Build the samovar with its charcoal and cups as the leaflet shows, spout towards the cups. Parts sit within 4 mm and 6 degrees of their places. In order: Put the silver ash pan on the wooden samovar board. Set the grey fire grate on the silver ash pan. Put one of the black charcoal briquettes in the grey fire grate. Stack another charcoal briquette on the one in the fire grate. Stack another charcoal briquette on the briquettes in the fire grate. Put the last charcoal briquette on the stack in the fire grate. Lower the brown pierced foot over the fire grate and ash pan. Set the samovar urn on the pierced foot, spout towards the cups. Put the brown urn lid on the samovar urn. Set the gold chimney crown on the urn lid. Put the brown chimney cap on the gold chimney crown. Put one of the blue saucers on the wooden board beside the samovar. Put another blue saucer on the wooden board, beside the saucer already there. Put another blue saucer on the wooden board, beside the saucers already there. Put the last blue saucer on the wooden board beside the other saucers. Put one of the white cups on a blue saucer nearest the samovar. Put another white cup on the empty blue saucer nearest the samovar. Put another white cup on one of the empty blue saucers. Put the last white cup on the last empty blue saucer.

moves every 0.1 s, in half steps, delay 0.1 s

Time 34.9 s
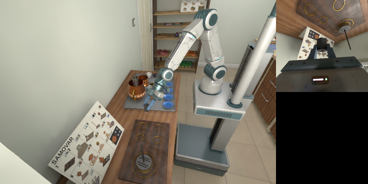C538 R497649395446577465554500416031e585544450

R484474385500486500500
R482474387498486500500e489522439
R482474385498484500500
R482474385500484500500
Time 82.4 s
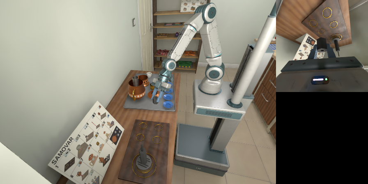C538 R511647408461583460572500430031e590541470

R466482395
R465482393
R465484393498498500500
R465484393
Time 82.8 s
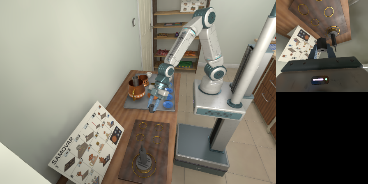C538 R504643386461583460572500430031e583544456

R463484393
R465482393
R465482393
R464482395
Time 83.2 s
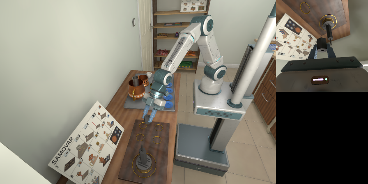C538 R497640364462583459572500431031e576551442

R464484395500498500500
R469500412
R479520437
R489530468498500502500
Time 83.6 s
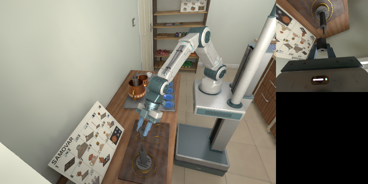C538 R490638343462583459573500432031e569561428

R496530489
R502520498
hold
hold
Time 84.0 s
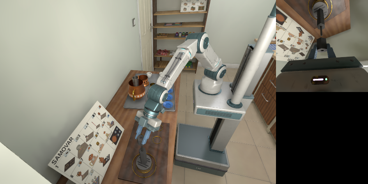C538 R488644338462583459573500432031e567565424

hold
hold
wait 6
R500510502
R500522502
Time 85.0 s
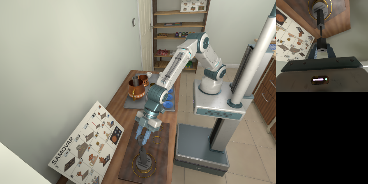C538 R488644338461583459573500432031e567565424

R500526500500502500500
R500522500
R500518500
R500516502
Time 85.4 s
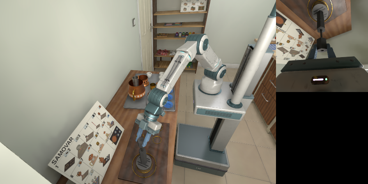C538 R488649338461583459572500431031e566566423

R500510502
R500504500
R500500500
hold
R500502500
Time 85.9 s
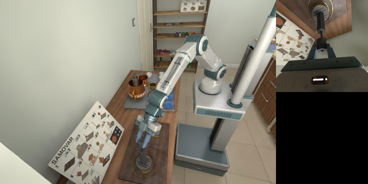C538 R488651339461583459572500431031e566567422

R500516500
R500534500
R500542500
R500536500
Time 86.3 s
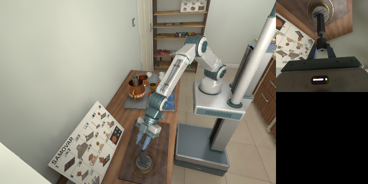C538 R488656339461583459572500431031e565568421

R502528502
R500522502
R500512502
hold
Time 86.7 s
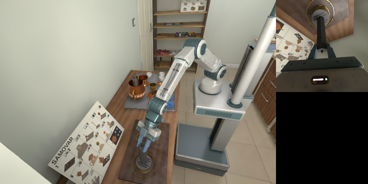C538 R488661339461583459573500431031e563570420

hold
R500500500
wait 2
R500500500500500500517
hold
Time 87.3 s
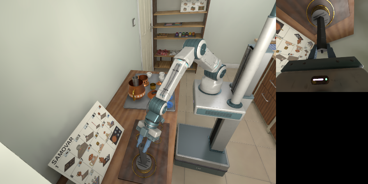C538 R488661339461583459572500431031e563571420

hold
hold
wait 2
R511480512
R520458526
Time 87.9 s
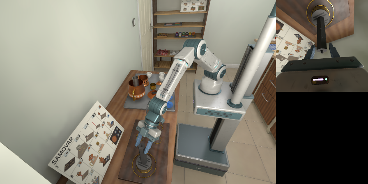C538 R488661339461583459572500431048e563571420

R529440551498502500500
R532442573498506500500
R526458595498512500500
R519480608498514502500
